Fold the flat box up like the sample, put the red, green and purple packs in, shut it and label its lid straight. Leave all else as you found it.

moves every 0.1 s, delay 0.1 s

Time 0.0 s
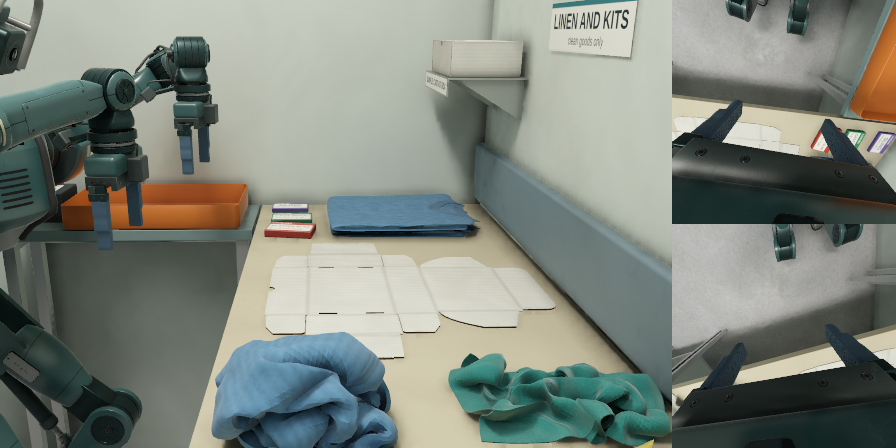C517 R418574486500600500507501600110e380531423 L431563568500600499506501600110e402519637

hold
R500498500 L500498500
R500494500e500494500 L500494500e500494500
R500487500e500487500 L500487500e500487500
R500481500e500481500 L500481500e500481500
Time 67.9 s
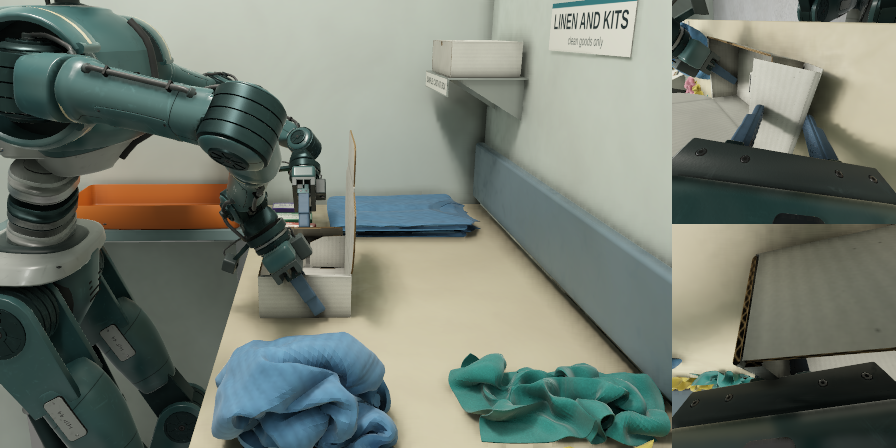C517 R493608497555583495495509599013e473524436 L484597561504572431498569572056e428533646

L505497476513492490500
L507498480513493491500
L507499487508495494500
L506500494503497497500
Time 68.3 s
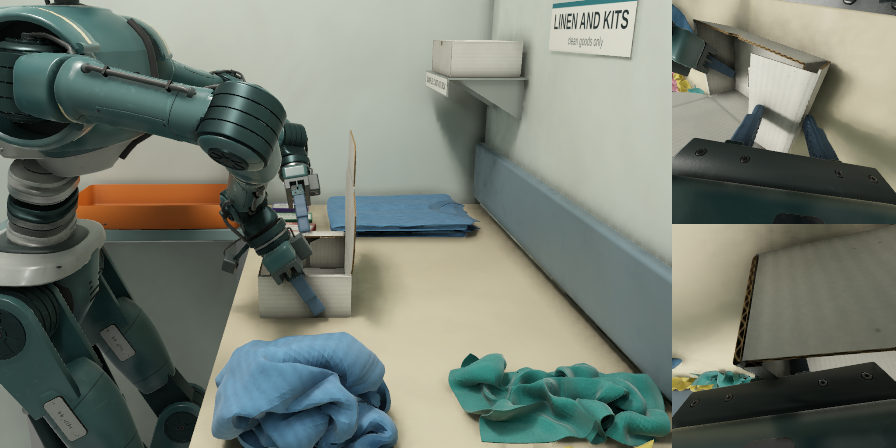C517 R493608497555583495495509599013e473524436 L485595552520581445498556583056e435532643

L503501499501499499500
hold
hold
L501502501
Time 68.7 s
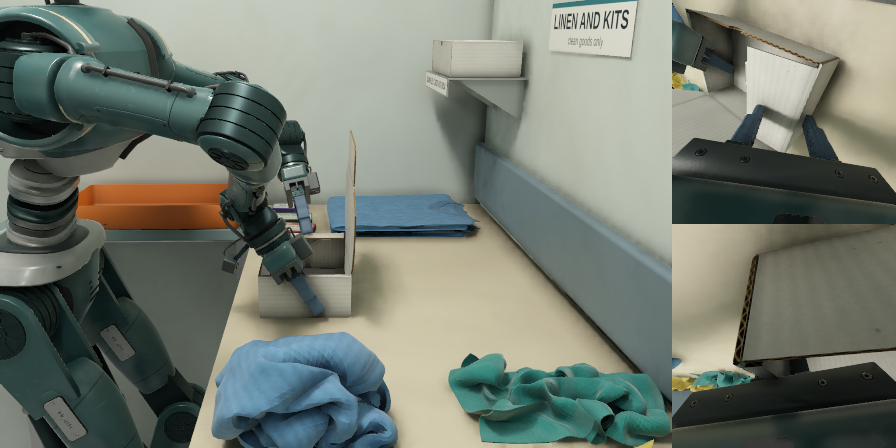C517 R493608497555583495495509599013e473524436 L486594550523582448498554584055e437533642

hold
L501503501
L501503501
L501503501
hold
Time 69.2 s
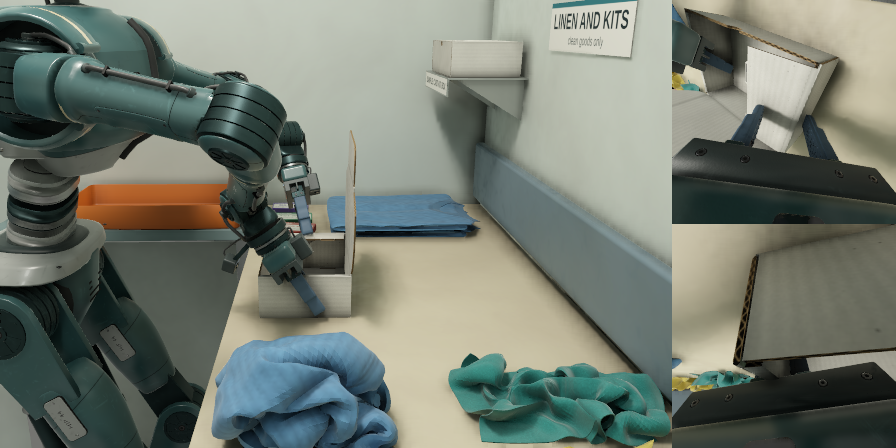C517 R493608497555583495495509599013e473524436 L486595550524582448498554584055e436533642

hold
hold
L503503499507498497500
L505505497515496494497e518502488
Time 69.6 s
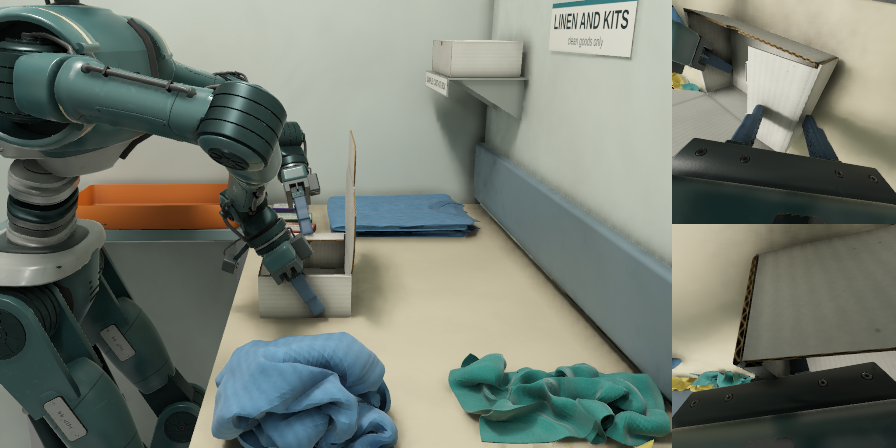C517 R493608497555583495495509599013e473524436 L486595551524583449497553585055e436533642

L507507497518496492500e523503483
L508510499518496491496
L509514500517496491500
L508517502517497491494
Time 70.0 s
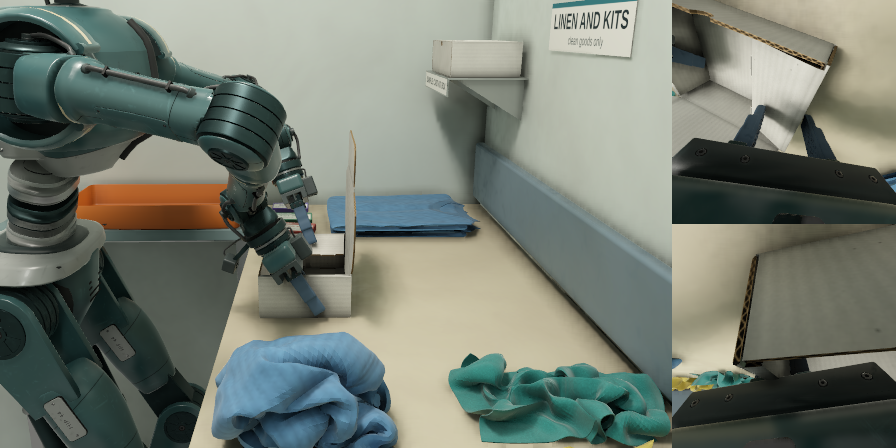C517 R493608497555583495495509599013e473524436 L489598550537589473497530595052e444534636

L508518504517498490500
L509518504516498489490
L508514506513498489489
L506510506510499490490
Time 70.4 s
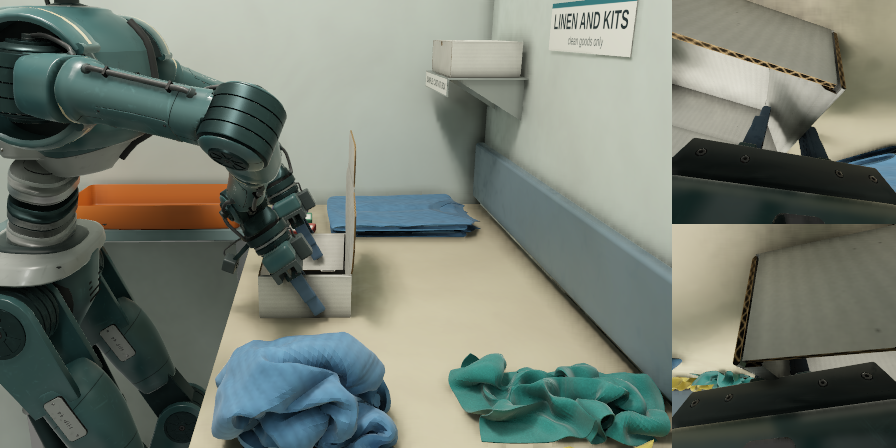C517 R493608497555583495495509599013e473524436 L491604552551586496497507600035e451540627

L504504507506500495489
L503500506502500498472
L502498506501500500500
L502497505
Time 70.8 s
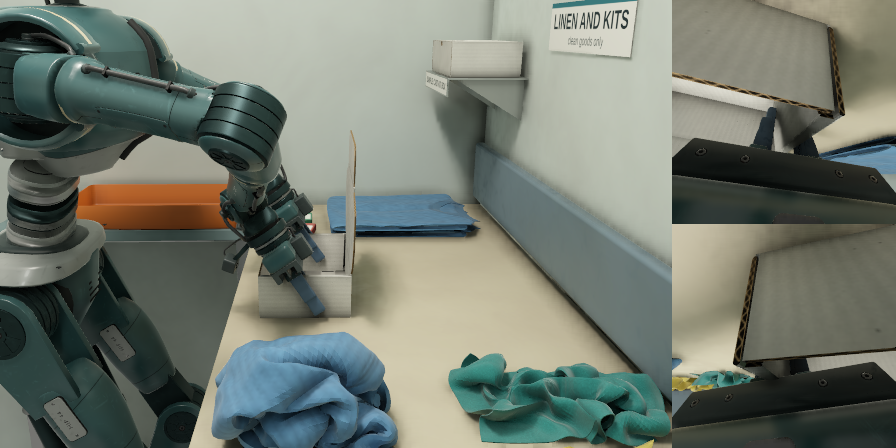C517 R493608497555583494496509599013e473524436 L492605554557582501497501600020e451542625

hold
hold
hold
L502506500502500501497
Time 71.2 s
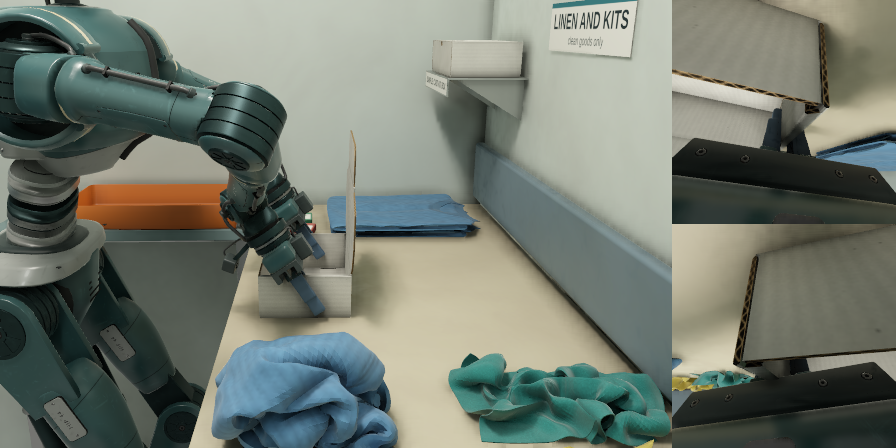C517 R493608497555583494496509599013e473524436 L492605555557582502497499600009e451542626

L503512501504501501500e505501494
L503519502505500501500
L503525503506499501508
R500512500 L502526503507499502500
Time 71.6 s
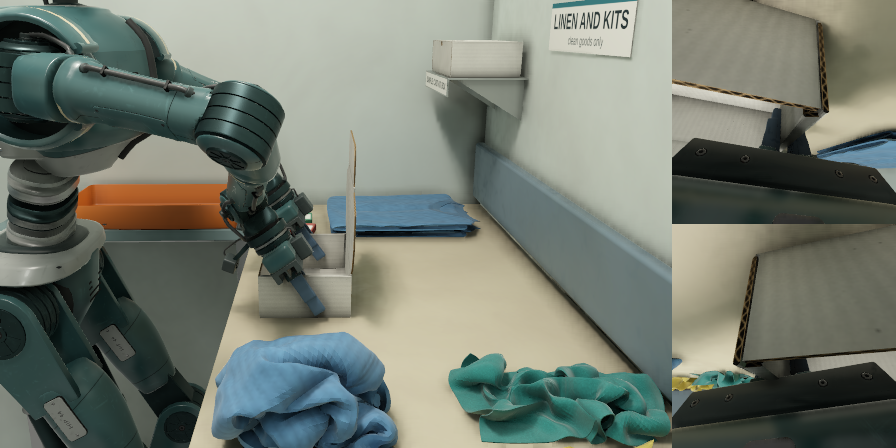C517 R493608497555583495496509599013e473524436 L492606555557582504498496600011e452541625

L501518502506500501508
L501518502
hold
L502517502
